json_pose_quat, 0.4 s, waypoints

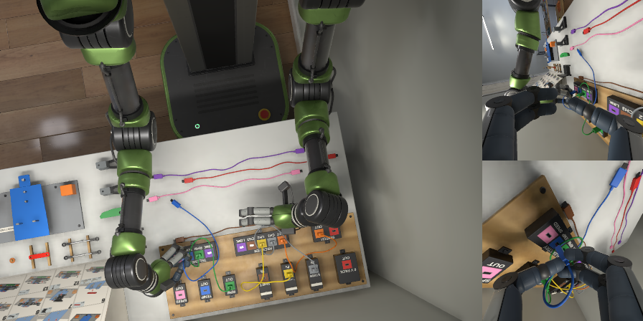R 596 -186 58, -17 60 -78, -84 32 44, 0, tips 0 -6 128, 12 10 132, -12 -1 127. L 514 -23 152, -8 -93 -37, 22 35 -91, 14, tips 0 16 129, 12 -15 131, -12 -15 131. Base. Camera 461 -22 1401, -7 2 -100, 18 98 0
{"right": {"position": [0.596, -0.186, 0.058], "rotation": [0.085, -0.484, 0.809, 0.321], "gripper": 0.000, "thumb": [0.000, -0.006, 0.128], "index": [0.012, 0.010, 0.132], "middle": [-0.012, -0.001, 0.127]}, "left": {"position": [0.514, -0.023, 0.152], "rotation": [0.031, 0.115, 0.819, -0.561], "gripper": 0.014, "thumb": [0.000, 0.016, 0.129], "index": [0.012, -0.015, 0.131], "middle": [-0.012, -0.015, 0.131]}, "base": [0.000, 0.000, 0.000]}

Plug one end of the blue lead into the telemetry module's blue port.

{"right": {"position": [0.596, -0.185, 0.058], "rotation": [0.085, -0.484, 0.810, 0.321], "thumb": [0.000, 0.007, 0.121], "index": [0.012, -0.014, 0.111], "middle": [-0.012, -0.007, 0.122]}, "left": {"position": [0.517, -0.035, 0.154], "rotation": [0.001, 0.070, 0.801, -0.595], "gripper": 0.015, "thumb": [0.000, 0.017, 0.130], "index": [0.012, -0.015, 0.130]}}
